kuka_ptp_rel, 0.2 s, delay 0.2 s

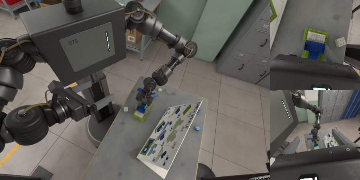R joints 60 46 -31 140 -55 25 -99, 338 -80 1328, -19 93 -31, 94 26 22, 110. L joints 49 48 -111 121 -16 -41 -119, 305 172 846, 19 -41 -89, -90 -43 0, 63. Torso joints 892. Base. Camera 620 -145 1715, -45 36 -82, 60 80 3

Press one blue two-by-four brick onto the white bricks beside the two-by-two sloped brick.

R: PTP_REL {A1 0.03, A2 -0.03, A3 0.00, A4 0.09, A5 0.01, A6 -0.07, A7 0.09}
L: PTP_REL {A1 -0.02, A2 0.08, A3 0.01, A4 0.09, A5 0.04, A6 -0.04, A7 -0.07}
L: GRIP(52.6)
